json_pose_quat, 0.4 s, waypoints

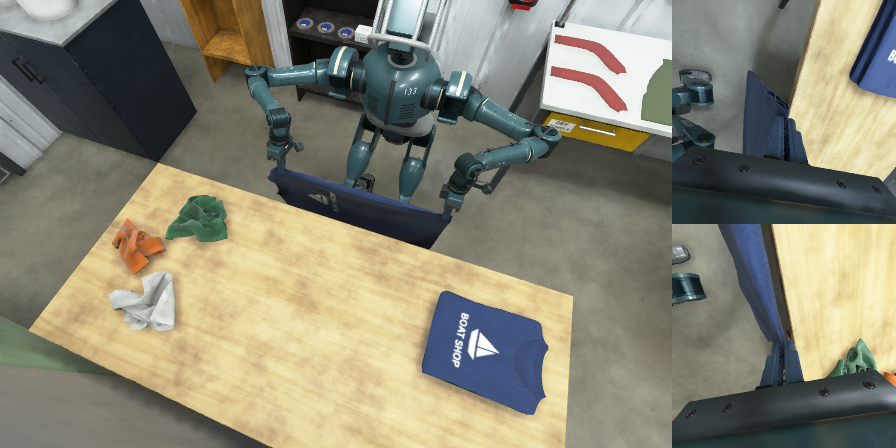R 455 -307 947, 26 0 -96, 96 1 26, 4. L 447 300 951, 26 0 -97, 97 0 26, 3. Base. Camera 1082 170 1936, -43 -19 -88, -35 94 -3
{"right": {"position": [0.455, -0.307, 0.947], "rotation": [0.093, 0.696, 0.705, 0.095], "gripper": 0.004}, "left": {"position": [0.447, 0.300, 0.951], "rotation": [0.093, 0.700, 0.702, 0.091], "gripper": 0.003}, "base": [0.000, 0.000, 0.000]}

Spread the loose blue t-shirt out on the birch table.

{"right": {"position": [0.455, -0.308, 0.948]}, "left": {"rotation": [0.092, 0.700, 0.702, 0.091], "gripper": 0.000}, "base": [0.122, 0.000, 0.005]}
